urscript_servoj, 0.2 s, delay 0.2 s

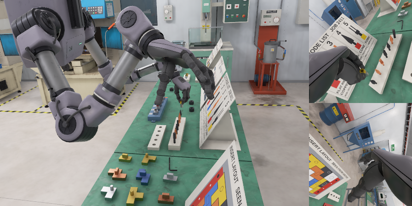R joints 25 32 122 -6 -104 -1, 483 -506 468, 2 -57 -82, 96 -23 19, 96, tips 15 -12 123, 26 105 124, 5 106 125, -16 106 122, -40 102 103. L joints 15 12 94 37 -81 -41, 532 269 145, 1 0 -100, -72 70 0, 7, tips 14 -34 124, 21 -58 126, 5 -53 124, -12 -41 57, -27 -38 52. Torso joints 638. Base. Camera 444 -1021 666, -5 93 -38, 100 3 -6
servoj([0.4394, 0.5608, 2.1291, -0.1128, -1.8124, -0.0245]) # right
rq_move(0) # right
set_thumb([0.015, -0.012, 0.123]) # right
set_index([0.026, 0.105, 0.124]) # right
set_middle([0.005, 0.106, 0.125]) # right
set_ring([-0.016, 0.106, 0.122]) # right
set_little([-0.040, 0.102, 0.103]) # right
servoj([0.2545, 0.2083, 1.6480, 0.6398, -1.4050, -0.7220]) # left
rq_move(238) # left
set_thumb([0.014, -0.034, 0.124]) # left
set_index([0.021, -0.058, 0.126]) # left
set_middle([0.005, -0.053, 0.124]) # left
set_ring([-0.012, -0.041, 0.057]) # left
set_little([-0.027, -0.038, 0.052]) # left
set_torso([0.638])
set_base([0.000, 0.000, 0.0000])

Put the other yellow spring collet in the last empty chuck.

servoj([0.4396, 0.5580, 2.1289, -0.1171, -1.8117, -0.0271]) # right
servoj([-0.0195, 0.4857, 1.9515, 0.8341, -1.3178, -0.5220]) # left
rq_move(255) # left
set_thumb([0.016, -0.047, 0.120]) # left
set_index([0.020, -0.048, 0.122]) # left
set_middle([0.005, -0.050, 0.122]) # left
set_ring([-0.012, -0.042, 0.056]) # left
set_little([-0.027, -0.039, 0.052]) # left
set_base([0.000, 0.000, -0.0001])
